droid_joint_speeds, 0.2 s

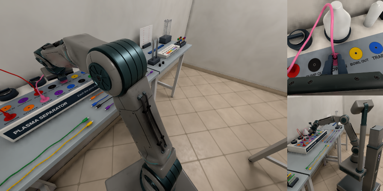R joints -19 18 9 88 -18 36 25, 648 253 108, 62 16 -77, 23 -97 -2, 11. Torso joints 286. Base. Camera -6 109 452, 64 -35 -69, -49 -87 0

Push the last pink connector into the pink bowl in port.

[0.00, 0.02, -0.01, 0.03, -0.01, -0.05, 0.01, 1.00, -0.001, 0.000, 0.000, 0.00]
